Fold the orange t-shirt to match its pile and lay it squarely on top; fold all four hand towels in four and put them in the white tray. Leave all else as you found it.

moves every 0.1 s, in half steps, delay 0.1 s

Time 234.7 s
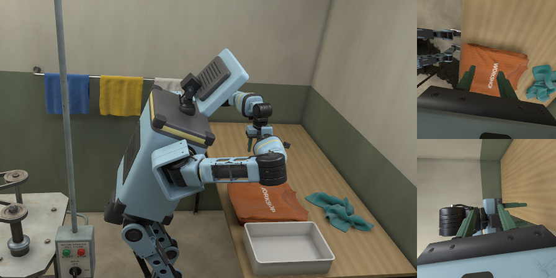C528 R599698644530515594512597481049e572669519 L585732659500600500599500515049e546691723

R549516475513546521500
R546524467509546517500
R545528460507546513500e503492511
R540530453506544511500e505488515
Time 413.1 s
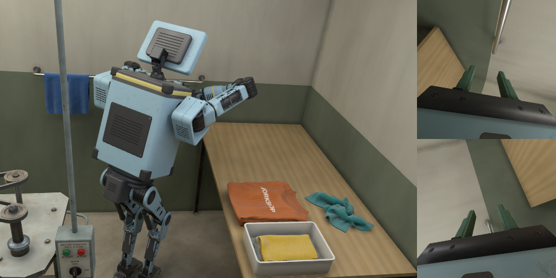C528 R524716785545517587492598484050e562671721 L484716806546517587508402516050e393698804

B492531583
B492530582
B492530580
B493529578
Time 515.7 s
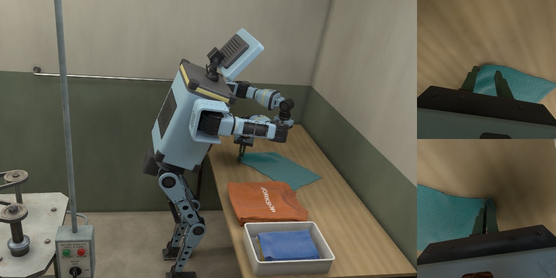C528 R584787737499600500403500523004e610709668 L642771773500600500575500434038e578714815

R501506499 L482524469500518500500
R500506500 L487520473500516500500
L490516479500512500500
R500504500 L490512485500510500500
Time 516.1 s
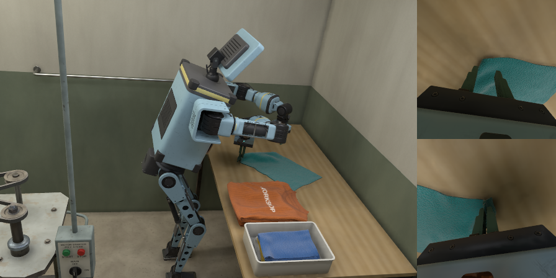C528 R584789736499600500403499523004e610710668 L639776768500600500567500426038e578717813

L494506492
hold
hold
R506490500500498497500 L497496509500496500500
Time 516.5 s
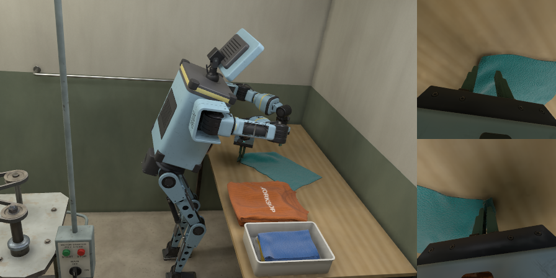C528 R584789736499600500403499523004e610710668 L639777766500600500565500424038e578717813

R510480498500496494500 L495494517499492499500
R514470497500496492500e504470499 L493490524500488497500
R517464497501494490500e504464496 L491488530500486497503
R523456497501492487500e504460493 L489484534499484496500
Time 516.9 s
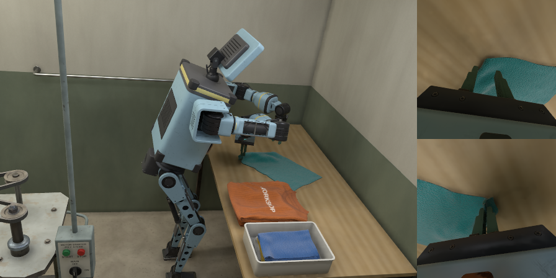C528 R587783736505600500402505520004e611704667 L637775771502600500571499430038e576717818

R527450495501492484500e504458493 L487482540499480496504
R528446497501492484500e504456490 L485484541500478494500
R528444497501490484500e503454489 L487482540500478494500
R528442497503490483500e500454489 L488482538499478496500
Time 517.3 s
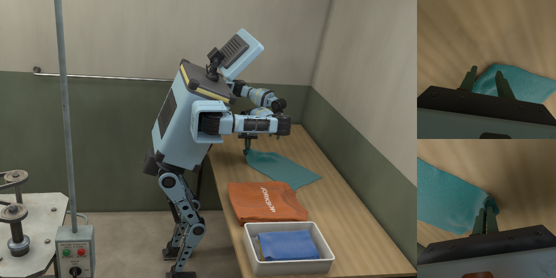C528 R593771735516599502402516514004e612695665 L634771780506600500581495442042e570716826

R530444498503492483500e500456489 L487484537500478497500
R531444497501492484500e497456489 L485484533500478497500
R531444497500492483500 L485486530500478494503
R531442499501492482500 L488484527498478493500
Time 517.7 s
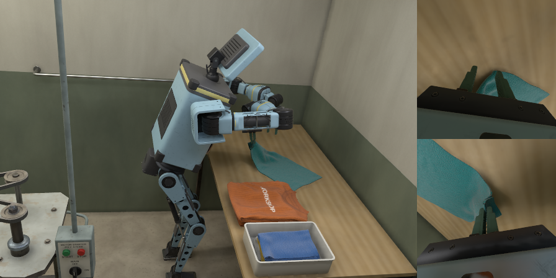C528 R599759734528596505404528508004e611685663 L631767787510599501589492456045e565714833

R531444499500492480500 L486490526499480496500
R534440499500492477500 L486486526499480496500
R534440499500492477500 L485486524497480494500
R534442499500494477500 L486486523496480496500
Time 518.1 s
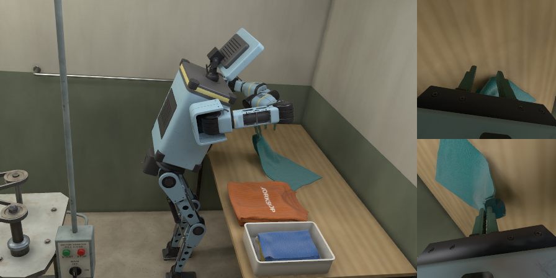C528 R606746734542591507409542502004e610677661 L628764793514599502595487470045e560714838

R533442501500494477500e487454496 L486488523496480496503
R534440499498494476500 L485488521497480494500
R535438501498494476500 L483488520497480494500
R534438502500492477500 L485488519497480494500
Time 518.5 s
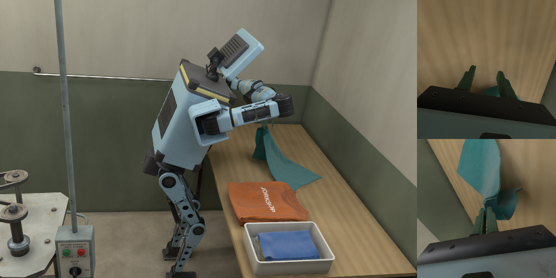C528 R614733734556582508418557498004e607668659 L625762797518598502597483485048e555713843

R535440501500492477500 L485488519497480494500
R535440501500494477500 L485488516497480494500
R534438502500494477500 L485490516499480496500
R535438504500494477500e483464489 L483492514497480497500
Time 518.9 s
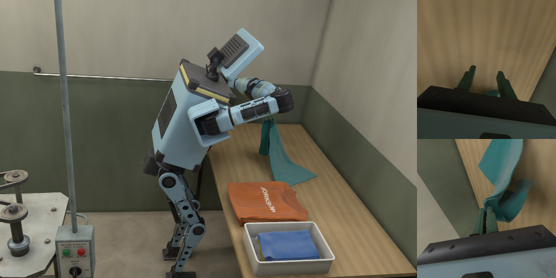C528 R621720734568572511428569493004e604661656 L622759801522598503598478501048e550712846

R534442502500494477500 L485492513496482496503e480492514
R530448504500494480500 L486492509497484494500
R526450502500494483500 L490488507499486496500
R521466501500496486500 L490498504499488499500
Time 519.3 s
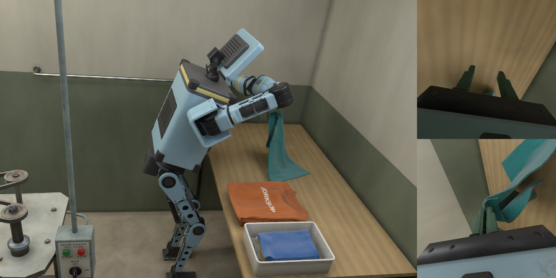C528 R628708735577562514439579490004e601655654 L619757803524597504596475513051e546711849

R516472501500496489500 L494496503499490499500
R509484503 L496498501
hold
R500500500
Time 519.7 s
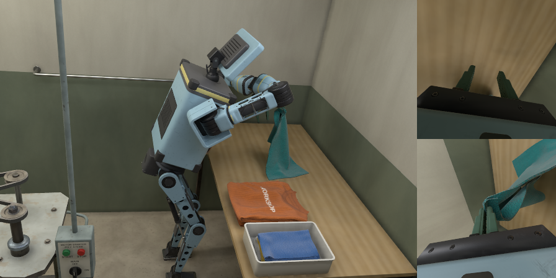C528 R630704735580558515443581489004e601654653 L618757804525597505595475518051e545711849

hold
hold
hold
B499500500
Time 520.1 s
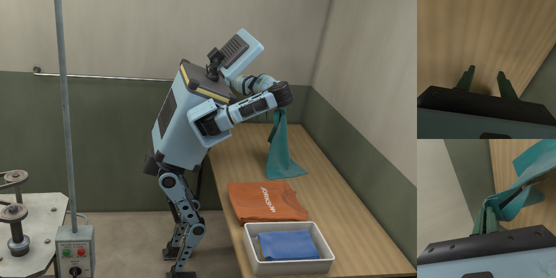C528 R630704735580558515443581489004e601654653 L618757804525597505595475518051e545711849

B497500500
B494500500
R497500500501500499500 B492500500
B491500500
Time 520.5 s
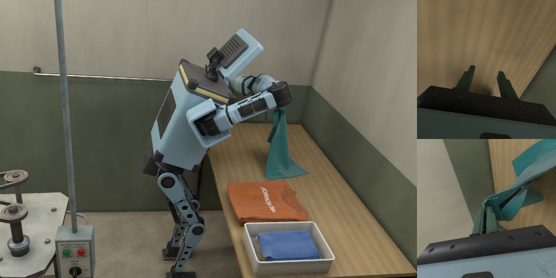C528 R628704735580558515443582489004e599654653 L616757803525597505595475518051e543711849

B491500500
B491500501
B491500501
R500498500 B492500500
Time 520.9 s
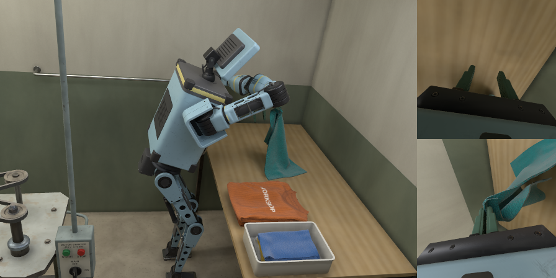C528 R624704734580558516443582489004e595654652 L612757803525597505595475518051e539711848

B494500500
B496500500
hold
hold
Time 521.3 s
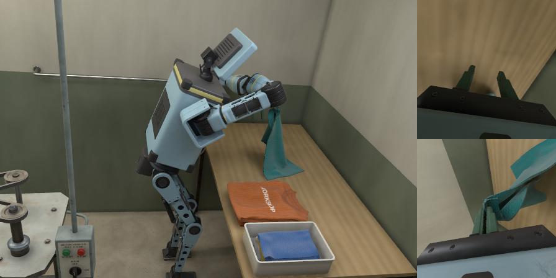C528 R622704734580558516443582489004e593654652 L610757802525597505595475518051e537711848

hold
hold
hold
hold
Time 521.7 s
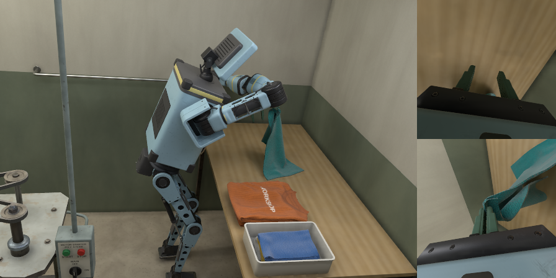C528 R622704734580558516443582489004e593654652 L610757802525597505595475518051e537711848

hold
hold
hold
hold
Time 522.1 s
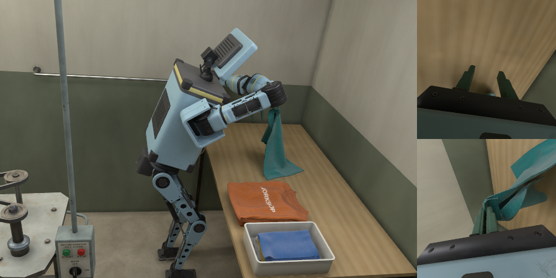C528 R622704734580558516443582489004e593654652 L610757802525597505595475518051e537711848

hold
hold
hold
hold
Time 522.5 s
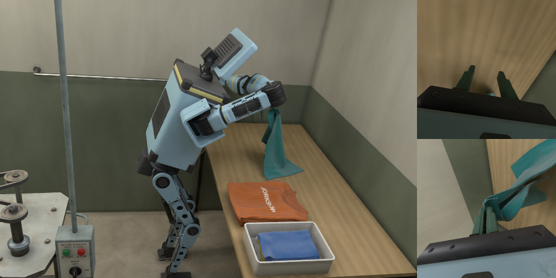C528 R622704734580558516443582489004e593654652 L610757802525597505595475518051e537711848

hold
hold
hold
hold
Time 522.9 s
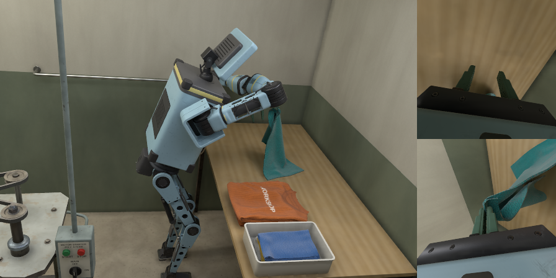C528 R622704734580558516443582489004e593654652 L610757802525597505595475518051e537711848

hold
hold
hold
hold
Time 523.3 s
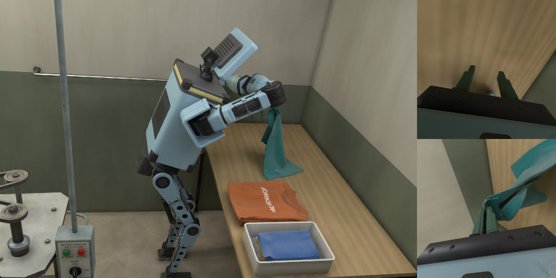C528 R622704734580558516443582489004e593654652 L610757802525597505595475518051e537711848

hold
hold
hold
hold
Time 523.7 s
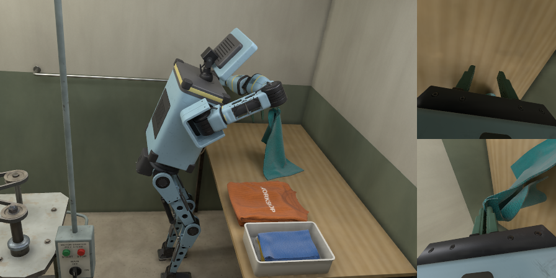C528 R622704734580558516443582489004e593654652 L610757802525597505595475518051e537711848

hold
hold
hold
hold
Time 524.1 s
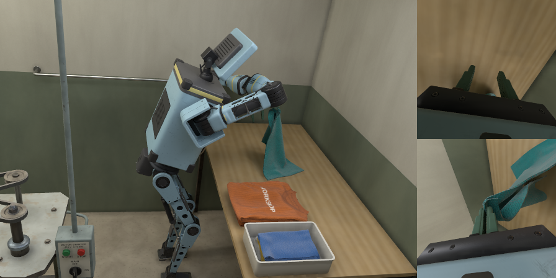C528 R622704734580558516443582489004e593654652 L610757802525597505595475518051e537711848

hold
hold
hold
hold
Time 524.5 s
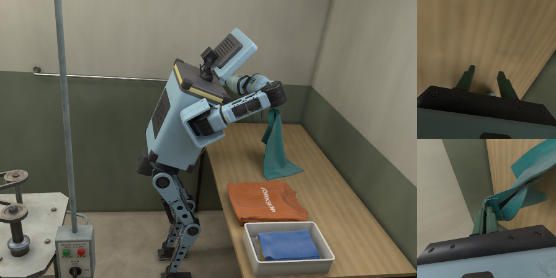C528 R622704734580558516443582489004e593654652 L610757802525597505595475518051e537711848

hold
hold
hold
hold
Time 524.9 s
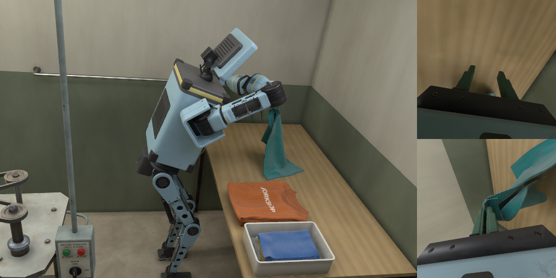C528 R622704734580558516443582489004e593654652 L610757802525597505595475518051e537711848

hold
hold
hold
hold
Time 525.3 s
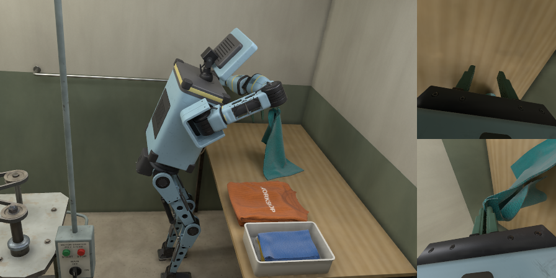C528 R622704734580558516443582489004e593654652 L610757802525597505595475518051e537711848

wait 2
R493506502500500503500 L507500498500502500500
R486512503500502506500 L514498497501504501500
R477520506500504511500 L520498494501506501500
R473524508500504514500 L524498493501508501497
